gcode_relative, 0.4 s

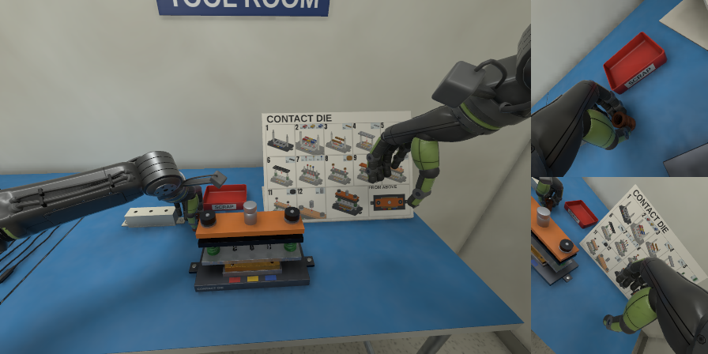R 403 -233 228, -1 -1 -100, 96 29 -1, 60, tips 15 9 124, 21 84 125, 4 84 125, -12 85 121, -27 87 109. L 571 147 32, -1 0 -100, -100 0 1, 19, tips 15 -29 124, 21 -63 126, 4 -61 125, -13 -56 122, -28 -58 110. Base. Camera 112 -6 424, 86 -5 -51, -6 -100 0

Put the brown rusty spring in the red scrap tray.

T1 G91 G1 X0.0 Y0.0 Z0.0 A0.0 B0.0 C0.0 S59.9
T2 G91 G1 X13.5 Y-8.0 Z28.2 A-0.1 B0.1 C0.2 S3.4
